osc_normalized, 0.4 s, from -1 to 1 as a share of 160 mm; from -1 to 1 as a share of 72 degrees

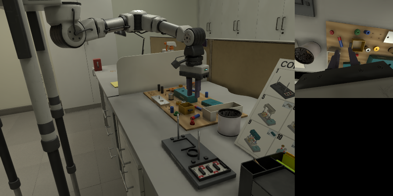R 681 -187 114, -1 1 -100, -34 94 1, 28. Base. Camera 263 -887 382, 28 90 -32, 94 -32 -7

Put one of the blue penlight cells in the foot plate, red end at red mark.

[0.010, -0.085, -0.345, -0.002, -0.001, 0.007, 0.50, 0.000, 0.000, 0.000]
